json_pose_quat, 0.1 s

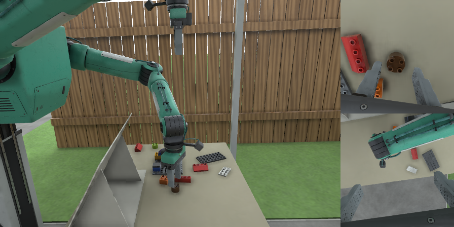R 578 6 504, 0 0 -100, 0 100 0, 110. L 553 -46 48, 0 0 -100, -43 -90 0, 48. Base. Camera 548 -773 521, -1 96 -29, 100 -1 -4
{"right": {"position": [0.578, 0.006, 0.504], "rotation": [0.001, 0.000, -1.000, 0.000], "gripper": 0.110}, "left": {"position": [0.553, -0.046, 0.048], "rotation": [0.000, -0.975, 0.221, 0.001], "gripper": 0.048}, "base": [0.000, 0.000, 0.000]}

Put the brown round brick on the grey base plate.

{"left": {"position": [0.552, -0.046, 0.045]}}
